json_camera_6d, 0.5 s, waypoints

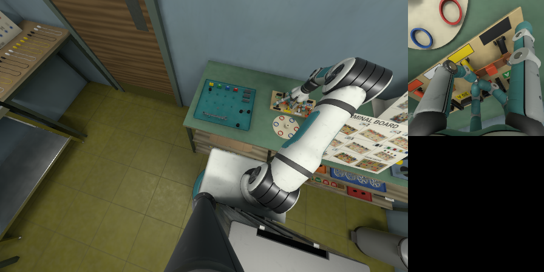R 581 -222 924, -1 30 95, 22 -93 29, 9, tips 0 -12 132, 100 -33 140, 7 10 132, -8 10 132, -95 -31 143. Base. Camera 818, 0 -36 -93
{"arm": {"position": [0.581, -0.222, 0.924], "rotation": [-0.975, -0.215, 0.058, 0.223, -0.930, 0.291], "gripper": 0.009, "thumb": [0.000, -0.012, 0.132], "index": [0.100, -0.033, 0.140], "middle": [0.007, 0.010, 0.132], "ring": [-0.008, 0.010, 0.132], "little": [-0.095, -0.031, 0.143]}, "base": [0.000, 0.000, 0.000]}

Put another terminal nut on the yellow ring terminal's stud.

{"arm": {"position": [0.581, -0.222, 0.924], "rotation": [-0.975, -0.215, 0.059, 0.223, -0.931, 0.290], "gripper": 0.012, "thumb": [0.000, -0.014, 0.132], "index": [0.100, -0.032, 0.140], "middle": [0.008, 0.012, 0.132], "ring": [-0.009, 0.011, 0.133], "little": [-0.095, -0.031, 0.144]}, "base": [0.000, 0.000, 0.000]}
